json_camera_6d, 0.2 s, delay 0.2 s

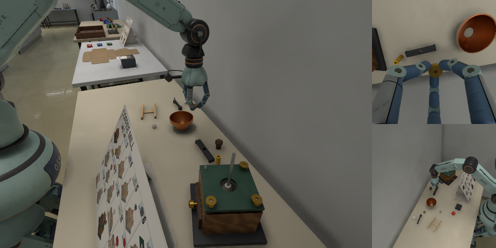R 30 -71 716, 2 83 56, 37 -52 77, 19, tips 0 -15 146, 16 9 146, -16 10 146. Base. Camera 1303, -1 -82 -57
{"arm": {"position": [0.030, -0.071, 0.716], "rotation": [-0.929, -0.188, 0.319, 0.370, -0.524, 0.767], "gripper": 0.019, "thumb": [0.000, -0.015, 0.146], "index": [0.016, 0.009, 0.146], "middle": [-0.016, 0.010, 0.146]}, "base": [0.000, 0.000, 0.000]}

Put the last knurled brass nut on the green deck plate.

{"arm": {"position": [0.037, -0.045, 0.641], "rotation": [-0.978, 0.109, -0.177, -0.208, -0.519, 0.829], "gripper": 0.004, "thumb": [0.000, -0.006, 0.141], "index": [0.004, 0.003, 0.139], "middle": [-0.003, 0.003, 0.140]}, "base": [0.000, 0.000, 0.000]}
